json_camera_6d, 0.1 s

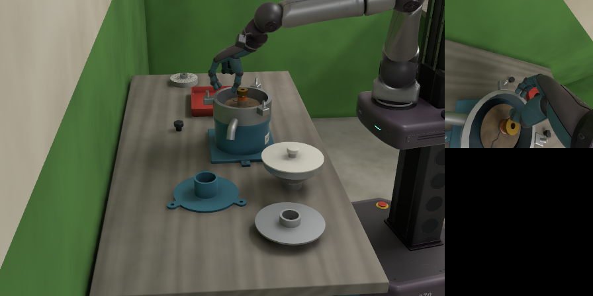R 13 -171 1585, 0 88 48, -87 -23 44, 37, tips 17 26 123, 24 78 125, 6 78 125, -10 40 66, -21 39 60. Base. Camera 784, 0 -88 -48
{"arm": {"position": [0.013, -0.171, 1.585], "rotation": [-0.494, 0.416, -0.763, -0.869, -0.232, 0.437], "gripper": 0.037, "thumb": [0.017, 0.026, 0.123], "index": [0.024, 0.078, 0.125], "middle": [0.006, 0.078, 0.125], "ring": [-0.010, 0.040, 0.066], "little": [-0.021, 0.039, 0.060]}, "base": [0.000, 0.000, 0.000]}

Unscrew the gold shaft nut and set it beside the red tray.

{"arm": {"position": [0.023, -0.165, 1.575], "rotation": [-0.498, 0.415, -0.762, -0.867, -0.233, 0.440], "gripper": 0.044, "thumb": [0.022, 0.018, 0.124], "index": [0.024, 0.078, 0.125], "middle": [0.006, 0.078, 0.125], "ring": [-0.010, 0.040, 0.065], "little": [-0.021, 0.039, 0.059]}, "base": [0.000, 0.000, 0.000]}
